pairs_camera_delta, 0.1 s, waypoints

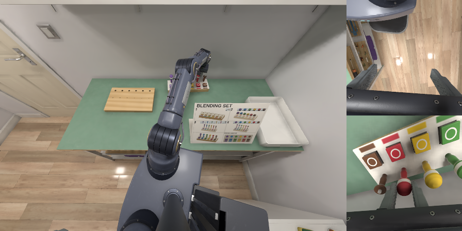R 215 -343 978, 6 25 97, -98 -17 10, 29. L -351 405 319, 0 50 87, -26 84 -48, 110. Base. Head -75 60. Camera 1588, 0 -50 -87

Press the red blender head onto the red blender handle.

R: position x=+0 y=+1 z=+1 rotation rx=-0.1 ry=-0.2 rz=+0.1 grip=+14 | L: position x=+0 y=+0 z=+0 rotation rx=+0.1 ry=+0.0 rz=+0.0 | base forward=+0 left=+0 turn_left=+0.0
